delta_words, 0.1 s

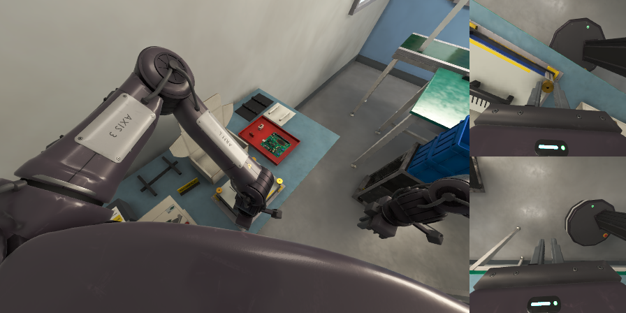R 436 610 112, -1 100 0, -63 -1 -77, 12. L 39 659 144, -1 100 0, -35 0 -94, 24. Base. Head 10 58. Camera 742, 0 85 53, 100 0 0

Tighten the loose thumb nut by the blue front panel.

R right 0 tipaway 0 L right 1 cw 27 close 5 B500500500 E500500
